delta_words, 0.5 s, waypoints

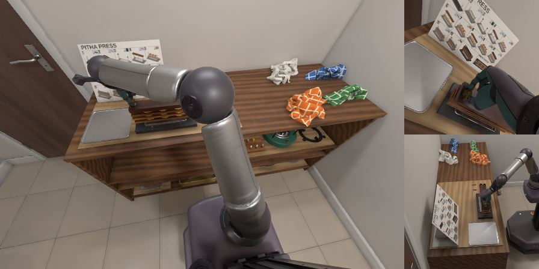R -315 430 513, 0 100 0, -16 0 99, 5, tips 9 32 123, 17 61 125, 6 44 69, -9 40 61, -21 39 55. Base. Camera 600, 0 79 61, 100 0 0

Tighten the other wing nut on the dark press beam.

R right 2 up 1 away 1 cw 11 open 1t506499500i499501500m500500499r499501500l500501498 B500500500
